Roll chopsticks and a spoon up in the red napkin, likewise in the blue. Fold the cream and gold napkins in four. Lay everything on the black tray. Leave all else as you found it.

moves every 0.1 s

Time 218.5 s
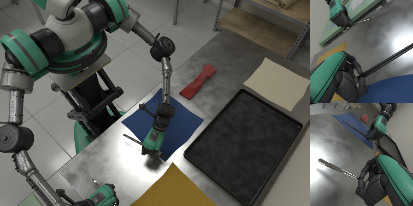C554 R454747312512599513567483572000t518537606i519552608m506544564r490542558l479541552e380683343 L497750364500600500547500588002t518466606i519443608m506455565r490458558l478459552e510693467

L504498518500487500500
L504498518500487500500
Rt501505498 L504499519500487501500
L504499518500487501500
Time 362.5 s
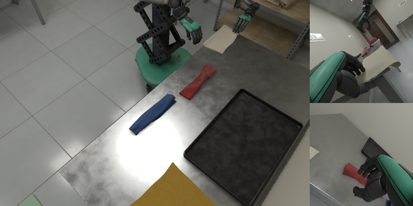C554 R554717513514599490579483441033t515523624i521571625m504571625r487572622l473574610e445658543 L638759584458573445544569558027t515474624i521432625m504433625r487433621l472431609e614704667

L501497501i500505500m500505500r500505500l501505500
L500497500t499496500i500505500m500505500r500505500l501505500
L501498501t499496500i500505500m500505500r500504500
L501498501t500496500i500505500m500506500r500505500l500505500
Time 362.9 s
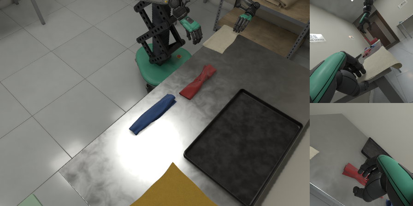C554 R554717513514599490579483441033t515523624i521571625m504571625r487572622l473574610e445658543 L638758585458572445544569557016t515470624i521438625m504439626r487439621l473437609e614704668

L501498501t500496500i500505500
L500497501t500496500i500505500m500505500r500505500l500505500
L500497500t500496500i500505500m500506500r500505500l500505500
L500498500t500495500i500505500m500506500r500505500l500505500
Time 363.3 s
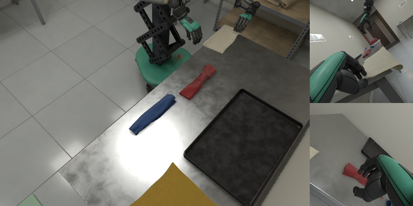C554 R554717513514599490579483441033t515523624i521571625m504571625r487572622l473574610e445658543 L638757585458572445544569557005t515465624i521445626m504446626r487445622l472443609e614704669

Lt500495500i500506500m500506500r500505500l500505500
L500499501t500495500i500506499m500506499r500505500l500505500
Lt500494500i500506498r501505500l500505500
hold
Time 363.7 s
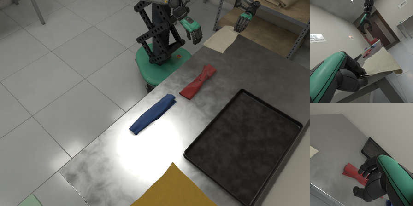C554 R554717513514599490579483441033t515523624i521571625m504571625r487572622l473574610e445658543 L638757585458572445544569557000t515463626i521449626m503451626r487451622l472450609e614704669

L500500500t501486495i499508497m501505497
Lt502476490i498514495m501507497
Lt503468485i498518492m501509495
Lt503469485
